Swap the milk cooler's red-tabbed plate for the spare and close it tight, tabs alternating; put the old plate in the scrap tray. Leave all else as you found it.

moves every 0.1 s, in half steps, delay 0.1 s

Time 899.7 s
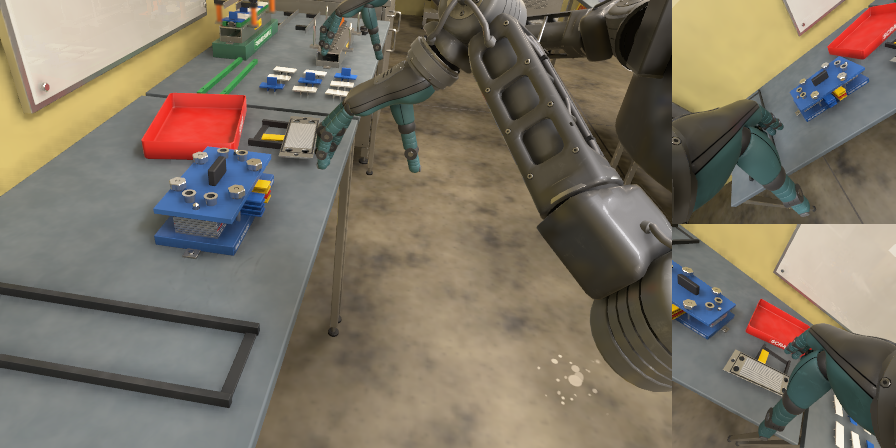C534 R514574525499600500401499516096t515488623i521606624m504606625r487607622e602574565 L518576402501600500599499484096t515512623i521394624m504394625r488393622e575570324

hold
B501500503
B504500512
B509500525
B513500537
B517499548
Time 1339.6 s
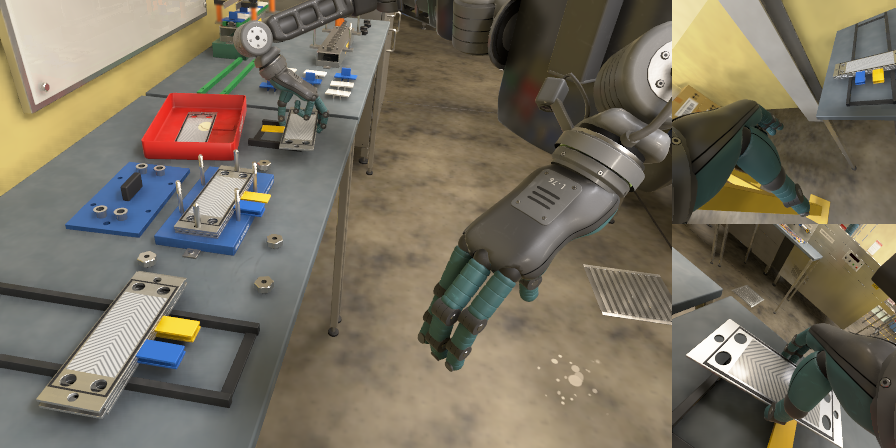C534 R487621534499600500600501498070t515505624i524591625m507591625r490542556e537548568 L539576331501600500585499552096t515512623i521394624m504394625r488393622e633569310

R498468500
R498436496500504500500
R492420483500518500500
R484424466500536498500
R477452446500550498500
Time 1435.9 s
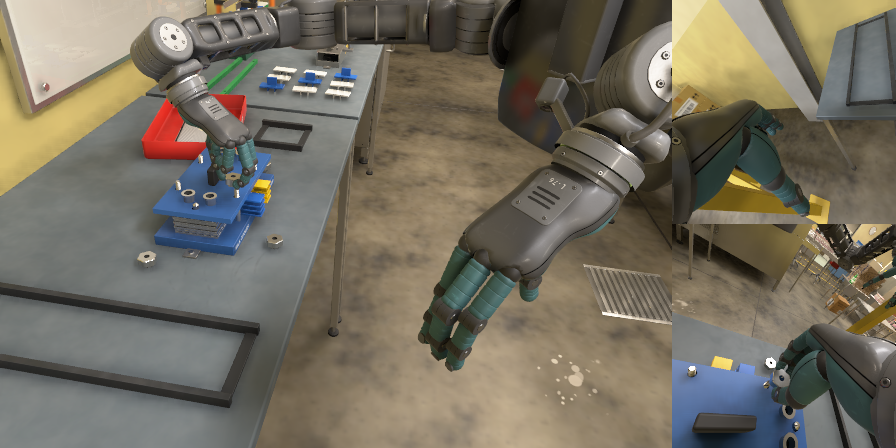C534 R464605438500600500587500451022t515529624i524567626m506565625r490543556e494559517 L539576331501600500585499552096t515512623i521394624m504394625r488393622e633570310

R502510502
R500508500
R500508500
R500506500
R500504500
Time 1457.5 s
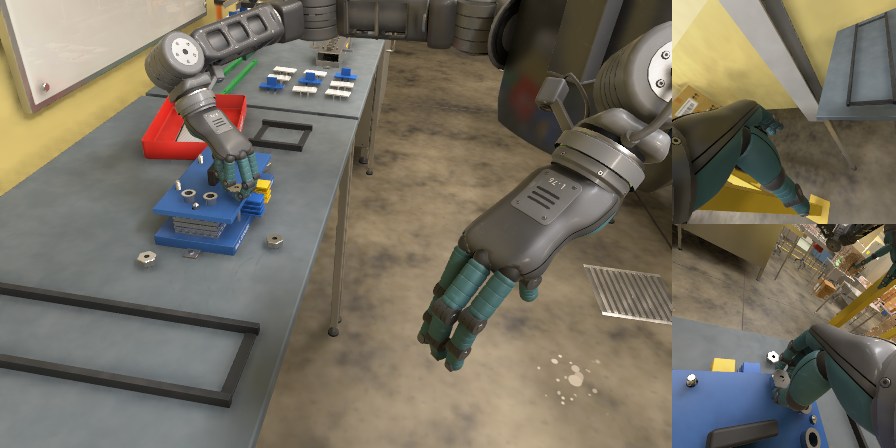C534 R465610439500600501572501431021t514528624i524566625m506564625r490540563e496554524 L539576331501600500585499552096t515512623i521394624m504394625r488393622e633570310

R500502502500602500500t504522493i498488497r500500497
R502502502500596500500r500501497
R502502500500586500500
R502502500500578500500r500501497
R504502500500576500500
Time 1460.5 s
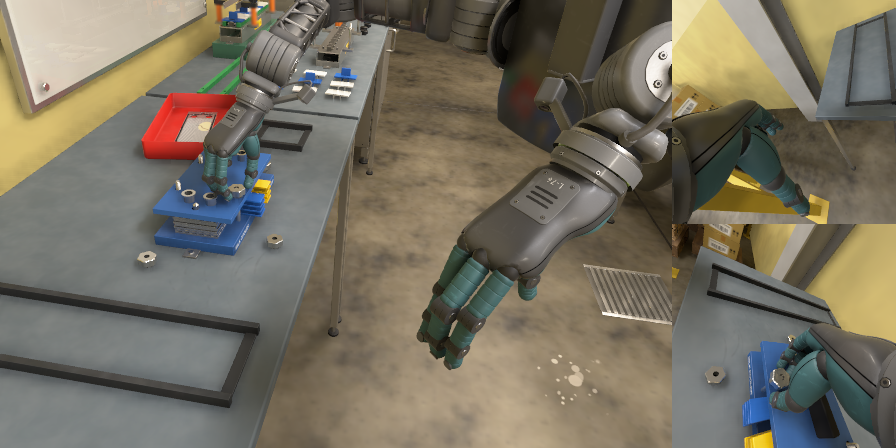C534 R465610440499600501438500422031t515522624i524571626m505566624r490540565e507550544 L539576332501600500585499552096t515512623i521394624m504394625r488393622e633569310

R500504498498426498500m501506501e488498487
R498500500500428498500m501502500
R496498500500422500500m500499500
R500500498500414500500e473522457
R500500498498408500500
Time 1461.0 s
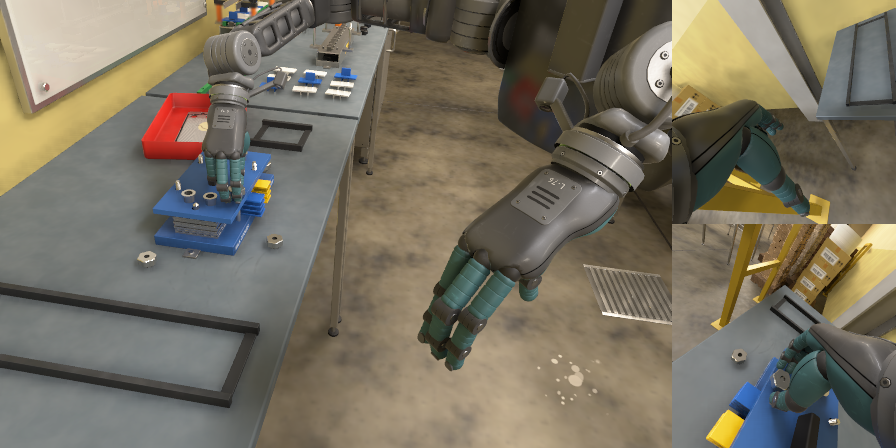C534 R465611439500600501502501400035t515522624i524571626m507573626r490540566e504550540 L539576331501600500585499553096t515512623i521394624m504394625r488393622e634569310

R500502500498400500500
R500500500498392500500t500505500i500494500m499494500
R500498498500390502500e460508404
R500498498500402502500t500505500i500493500m500494500
R500500500500442500500t500505500i500498500m500494500
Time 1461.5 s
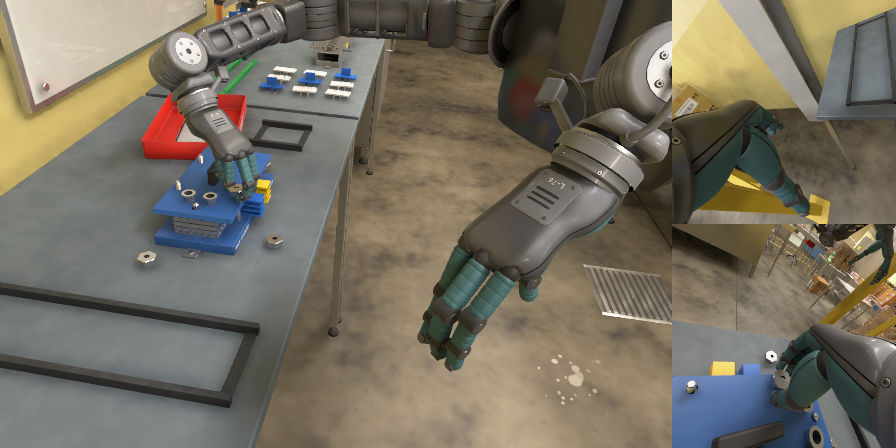C534 R465611439500600499581500442027t515525625i524567626m506567626r490540566e495556521 L539576331501600500585499553096t515512623i521394624m504394625r488393622e634569310

Rt500500499m500494499
R498500504502498502500t500502499i500496499m500498499
Rt501512497i499491497m500495497r500500499
R498502502502514502500t502522494i498486496m500490495r500500497
R498502502502554500500t503527491i498484495m499487494e516492550
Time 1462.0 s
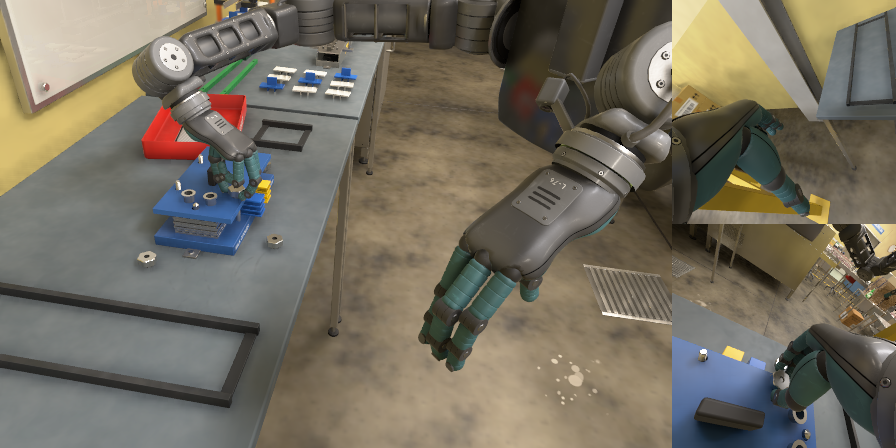C534 R465611439500600500593500464023t515526624i524566626m506564626r490540565e493556514 L539576331501600500585499553096t515512623i521394624m504394625r488393622e634569310

R498502504502592500500r500500497
R498502504502608500500m499488495r500500497
R500502502500610500500
R500502502500604500500t506524492r500501497
R502502502500598500500
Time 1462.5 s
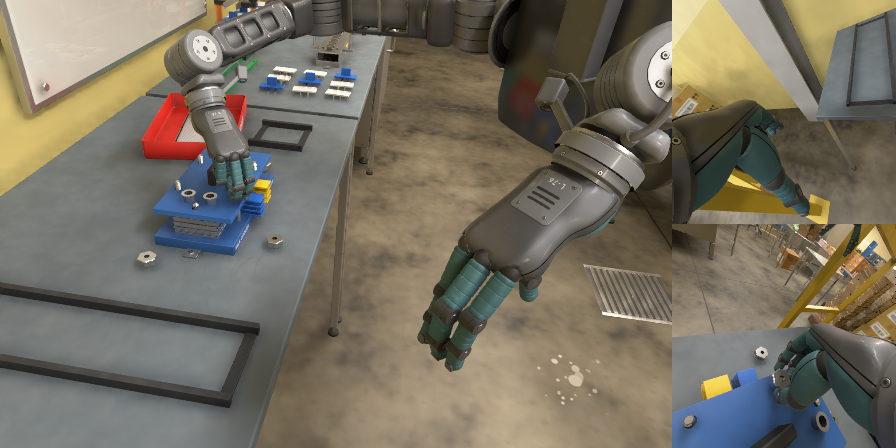C534 R464611439500600501544501410020t513529624i525565626m505562625r490540561e500554533 L539576331501600500585499552096t515512623i521394624m504394625r487393622e634569310

R502502502500590500500t507525492i496484495r500501497e530480549
R504502500500582500500
R504502500500576500500
R506502499500574500500t506525491m500490496r500501498
R506504499500576500500
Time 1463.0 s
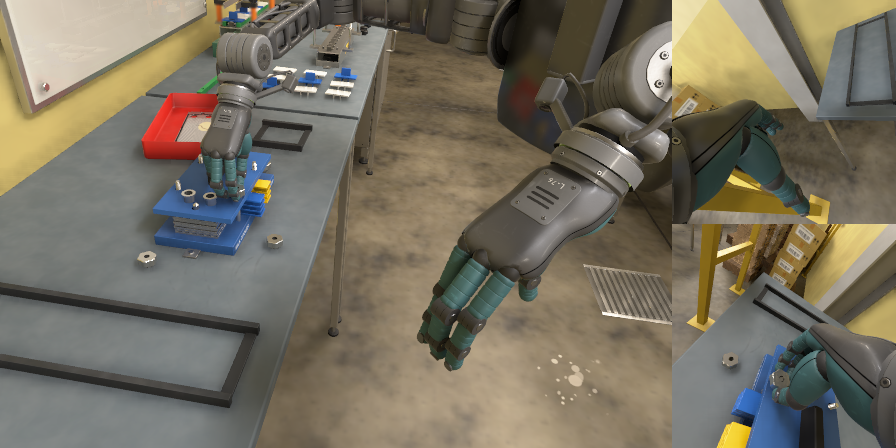C534 R464611439501600501466501406020t514528624i525565626m505562624r490541557e507551544 L539576331500600500585500552096t515512623i521394624m504394625r488393622e633569310

R504504498500578500500
R504504498502584500500
R504504498502592500500
R503504496502600500500
R503504496502608502500
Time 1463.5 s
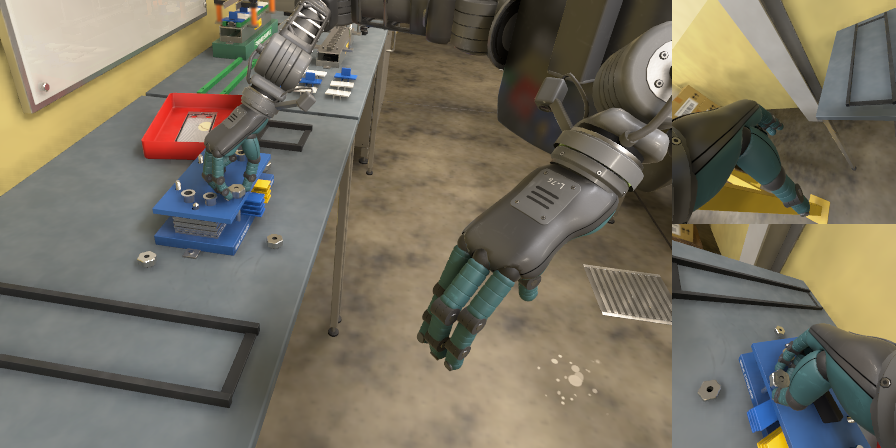C534 R464610439501600500411501454020t514528624i524565626m505561624r490542556e505552541 L539576331501600500585499552096t515512623i521394624m504394625r488393622e633569310

R502504496502610502500
R500504496502610502500e456510401
R500502496502610500500t507526491m501492497r500501500
R500502496504608500500t507523493i497487496m501493498e470502405
R500502496502576502500t503510498i499495499m500497499e482488434
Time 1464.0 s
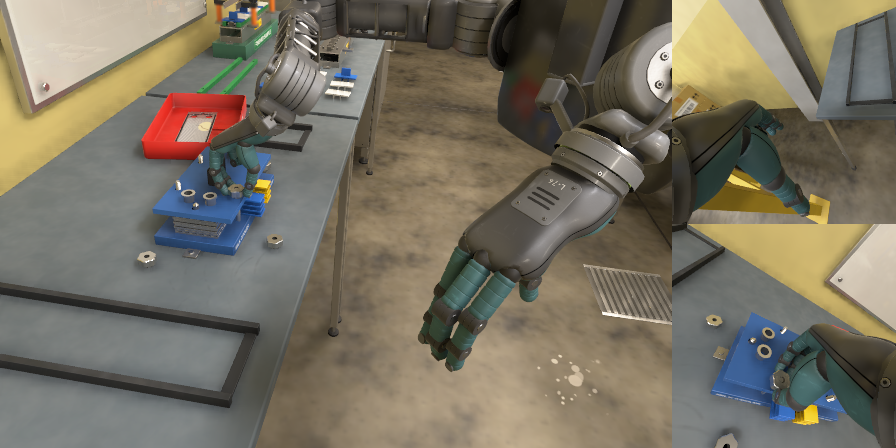C534 R465611439500600499412501548020t513527624i524564626m505561624r490542556e494555518 L539576331501600500585499553096t515512623i521394624m504394625r488393622e633570310

R498502496502532502500t500499500i500501500m499500500r500499500
R498502498500474500500t500497500i500503500m499502499e502474514
R498502498500424500500t501496500i500505500m500504500
R500502498498396500500t502495500i500508500m501508500r500499504
R502502500498390498500t502495500m501508500r500498506
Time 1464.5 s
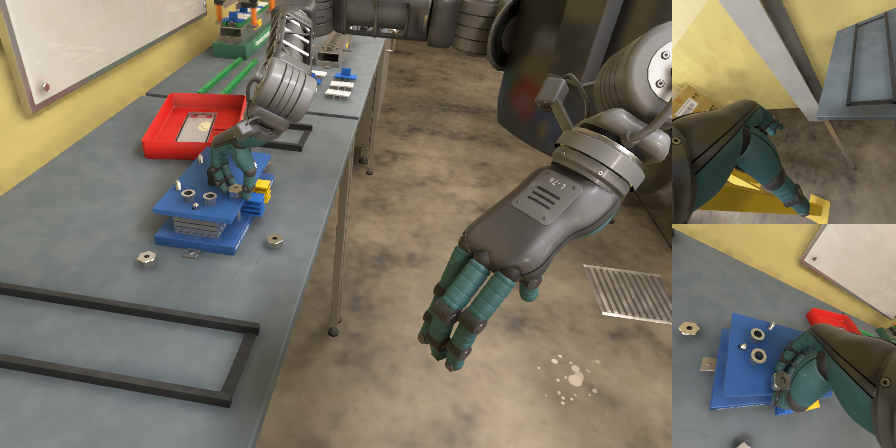C534 R464611439500600500417500555027t513524624i524567626m505564625r490542556e493550515 L539576331501600500585499553096t515512623i521394624m504394625r488393622e633570310

R502502500498390498500t502499500i500505499m501506500r500499508
R502502500498390498500t501501500
R502502498496394500500r500500504e545498577
R502500498496402500500
R500500498498410500500t500501500
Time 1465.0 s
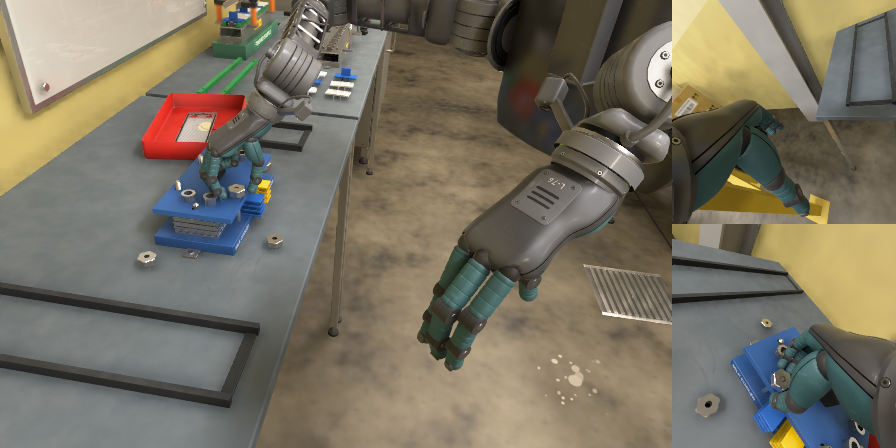C534 R465611439500600501408500460035t515521624i523572625m506572625r490541564e503550539 L539576332501600500585499552096t515512623i521394624m504394625r488393622e633570310

R502500496498416498500i500499501m501501501r500500501
R501500492498422498500i500498501m501505502
R501502490498424498500m502508503
R501504494498426498500m502508503
R500502500498426498500m501505501
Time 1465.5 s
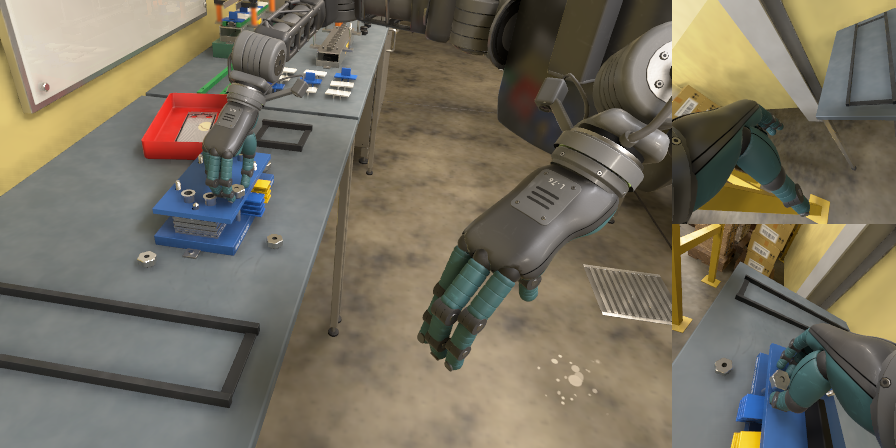C534 R465611439499600500460500408033t515522624i524572626m506570625r490540566e507550544 L539576331501600500585499553096t515512623i521394624m504394625r488393622e633569310

R498500502500422500500m500501500
R498500500500414500500m500499499
R500500496500408500500m499498499
R500500498500400500500
R500500500500394500500t500505500i500494500m500495500
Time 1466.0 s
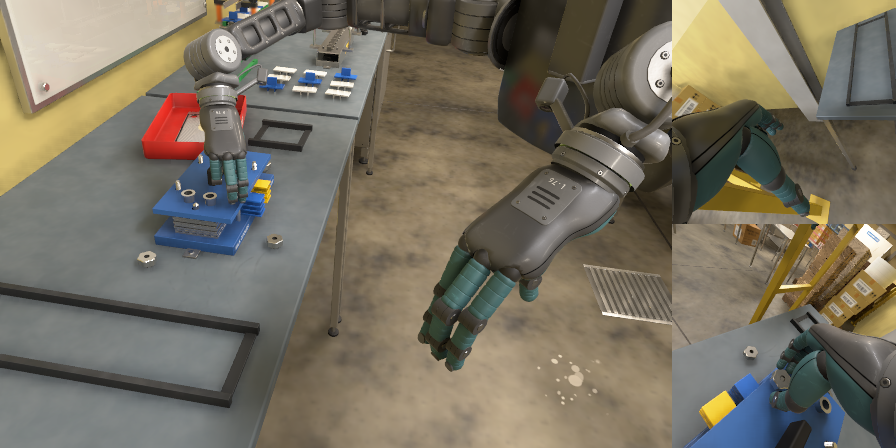C534 R465611439500600500533500406034t515522624i524571626m507573625r490540566e501553535 L539576331501600500585499553096t515512623i521394624m504394625r488393622e633569310

R500500500498390500500m500495500
R500500498498400500500i500494500m500495500
R500500500500438500500t500504500i500498499m500495500
Rt500499500m500495500
Rm500495500
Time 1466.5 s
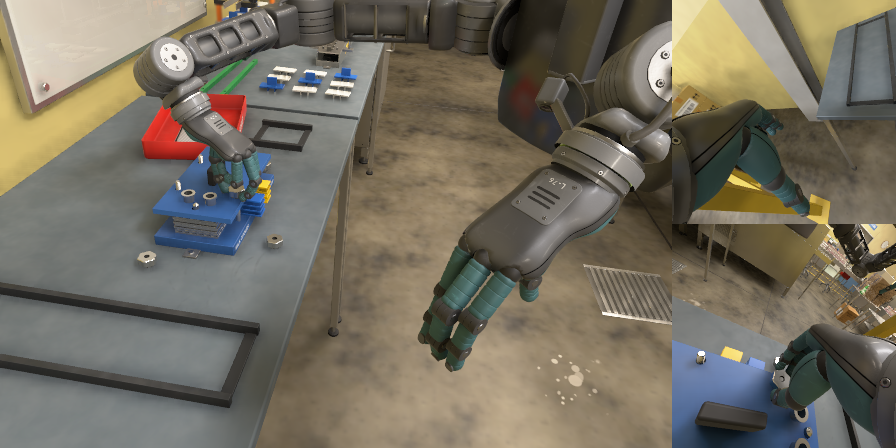C534 R465611439501600499593499463025t515526625i524567626m506566625r490540566e493556515 L539576331501600500585500553096t515512623i521394624m504394625r488393622e633569310

Rt500506498i499495499m500498498
R498500500502510502500t501517496i499490498m500493497r500500497
R498502502502550502500t502527491i498486496m499489494
R500502502502588502500t501519494i498489497m499491496e525492578
R500502502500606500500t502520494i498488497r500500497
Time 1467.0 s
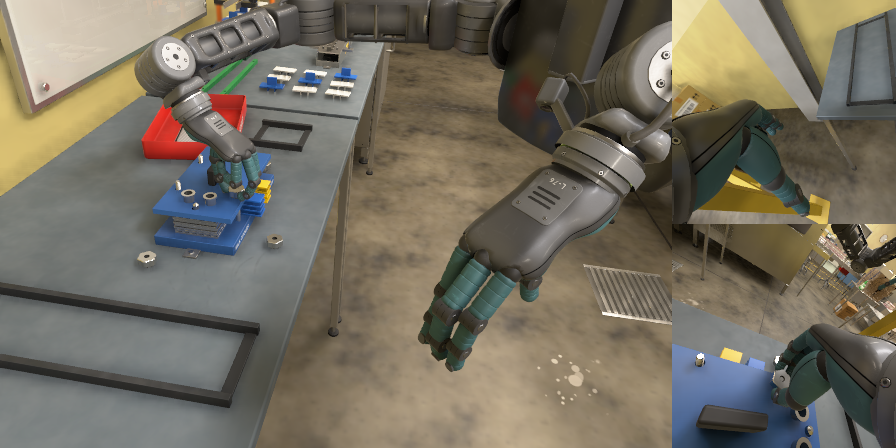C534 R465611439500600500587500451021t515528624i525565625m506564625r490540564e494556518 L539576331501600500585499553096t515512623i521394624m504394625r488393622e633569310

R500502500500608500500t504522493i498487496m500490496
R500500500500604500500t504525492i498486496m500489496r500500497
R500502500500598500500t505526490i497485495m500488495r500501497
R500502500498590500500e532484551
R502502500498582500500t505527490r500501497
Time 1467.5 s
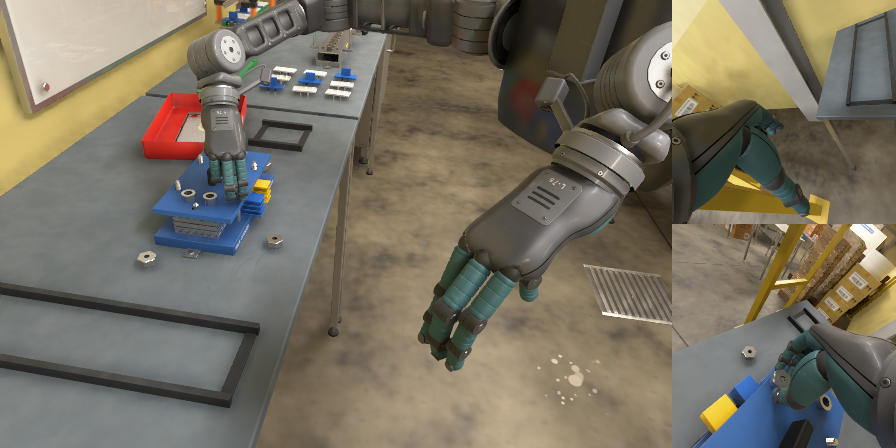C534 R465611439500600501511501401021t514528624i525564625m506564624r490541560e504554539 L539576331501600500585499552096t515512623i521394624m504394625r488393622e633569310

R502502500500576500500
R502502498502574498500
R502502498502576498500m500489496r500501499
R502502500502578500500
R500504500502584500500
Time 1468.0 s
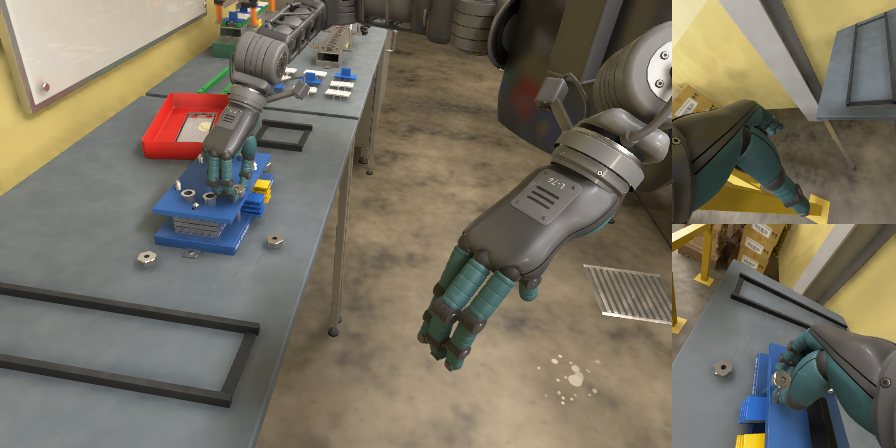C534 R465611439500600500444500417020t512528624i524563625m507564625r490542557e508552545 L539576331501600500585499553096t515512623i521394624m504394625r488393622e633569310

R500506500502592498500
R500504500504602498500
R500504500504608500500
R500504500504610500500e450506405
R498504500504610500500t507527490
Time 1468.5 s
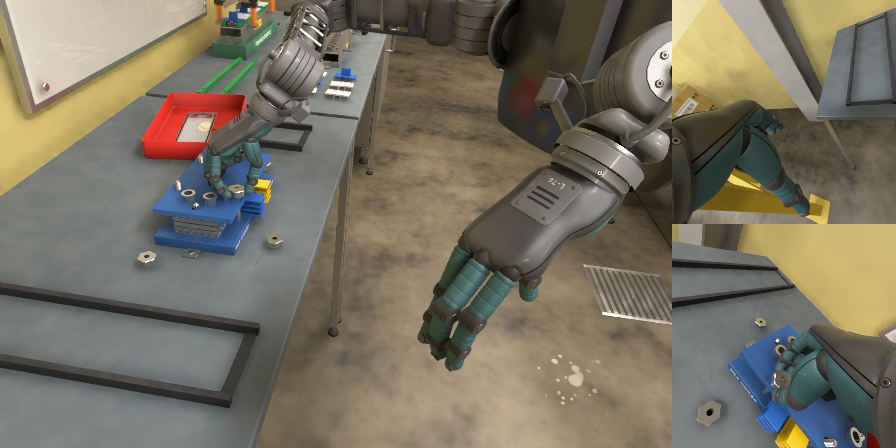C534 R465611439500600499401500489021t513528624i524564625m506564625r490543556e500554534 L539576331501600500585499553096t515512623i521394624m504394625r488393622e633569310

R498502500504612500500
R500504500504610500500e470498403
R500502500504580500500e481486428
R498502500504536500500
hold
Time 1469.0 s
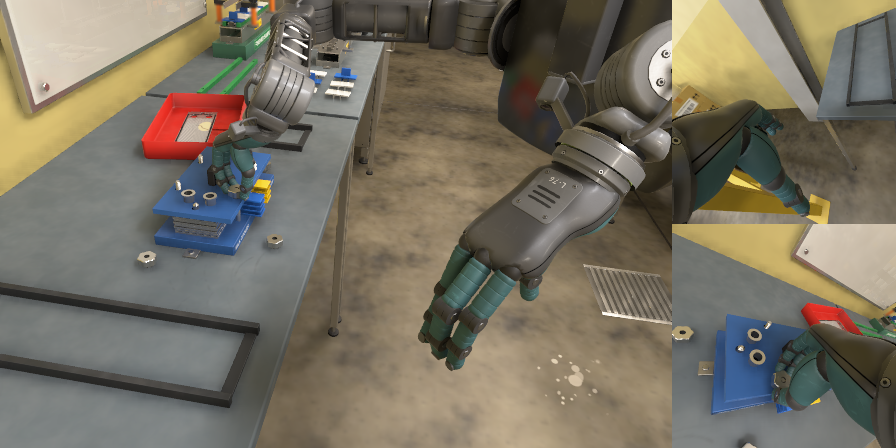C534 R465611439499600499430500572021t514528624i524563625m506563625r490543556e492554511 L539576331501600500585499552096t515512623i521394624m504394625r488393622e633569310

R498502500
Rt506525491i497488496m500491496
Rt503512497i499494498m500496498
Rt500499500i500501500m500501500e498486498
R498480504500496498500t500498500i501503500m500503500e500470504 Le498504500
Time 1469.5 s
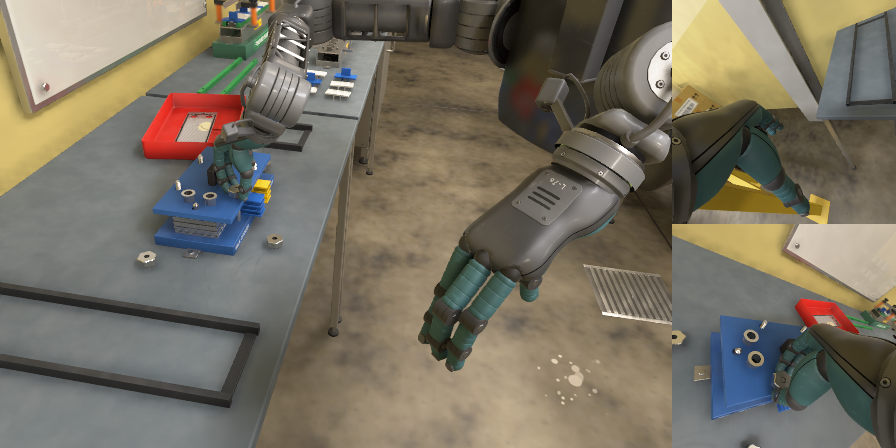C534 R465611439499600500433500574021t515527624i524564625m506563625r490543556e492554510 L539576331501600500585499552096t515512623i521394624m504394625r488393622e634569310

R499450510500492498500t500496500i500505500m500504500e504466516
R503440538500480498500t500494499i500508500m500508500r500499503e514464553
R507456574502464498500t500495500r500498506
R508474602500452498500r500498507
R509490612500444498500r500499506
